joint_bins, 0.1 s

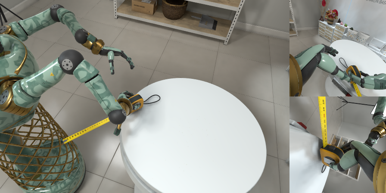R joints 129 5 -40 99 -86 85 -27, 464 -242 170, 79 12 -60, -15 99 0, 30, tips 14 19 104, 17 61 105, 3 61 105. L joints 104 14 87 97 51 47 -41, 457 -132 261, 8 -86 -51, -98 -16 11, 80, tips 12 7 104, 18 -85 105, 3 -86 106. Torso joints 543. Camera 219 -744 847, 33 57 -75, 90 -44 6

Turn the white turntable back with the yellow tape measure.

128 132 125 126 131 125 132 47 128 128 128 128 128 128 128 128 128 128 128 128 128 128 128 128 253 128 128 128 128 128 128 128 128 128 128
